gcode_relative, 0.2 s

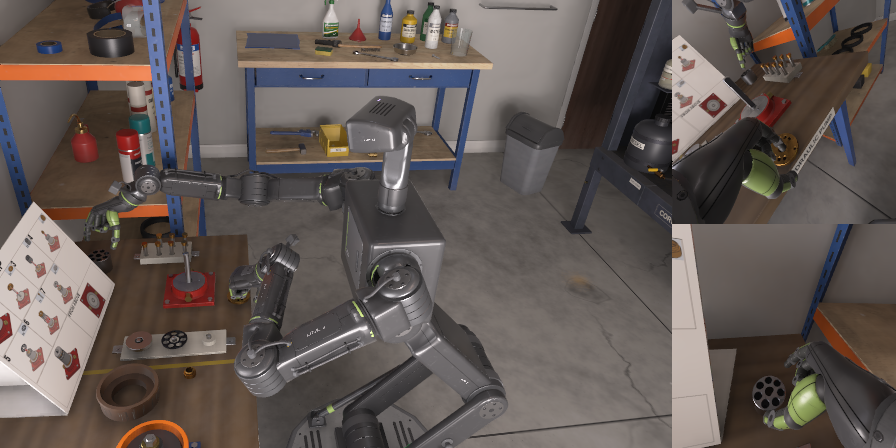R 740 -308 83, 23 39 -89, 85 -52 0, 49, tips 15 3 125, 15 90 125, 6 44 75, -10 40 66, -21 39 60. L 347 -115 13, -1 -15 -99, -86 50 -7, 19, tips 15 -25 124, 15 -74 126, 6 -43 75, -10 -40 66, -22 -39 60. Base. Camera 370 1039 992, -18 -82 -54, -98 17 6

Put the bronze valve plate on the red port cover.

T1 G91 G1 X0.0 Y0.0 Z0.0 A0.0 B0.0 C0.0 S48.5
T2 G91 G1 X-0.7 Y0.2 Z-2.6 A-3.3 B-5.5 C1.1 S17.9
T2 M100 (index) -0.1 1.4 0.0
